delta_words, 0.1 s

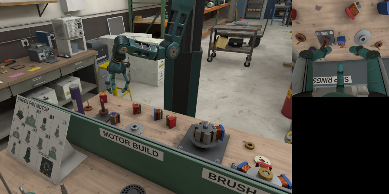R -166 441 909, -10 98 -18, 44 -12 -89, 56, tips 0 -36 152, 32 18 152, -31 18 152. Base. Camera 1383, -1 47 88, 100 3 0

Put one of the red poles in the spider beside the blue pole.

R left 36 down 1 away 46 tipaway 5 ccw 10 open 1i500500500m500500500 B500500500
